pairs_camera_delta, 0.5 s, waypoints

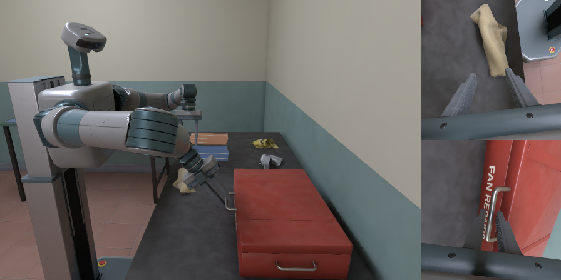R 57 217 1016, 62 75 22, 78 -58 -23, 21. L -106 19 1424, 0 100 6, -100 0 5, 59. Base. Camera 625, -1 -95 -31

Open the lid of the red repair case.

R: position x=-1 y=+0 z=+0 rotation rx=+0.0 ry=-0.2 rz=+0.0 grip=-6 | L: position x=+0 y=+0 z=+0 rotation rx=-0.1 ry=+0.4 rz=+0.0 | base forward=+0 left=-1 turn_left=+0.0
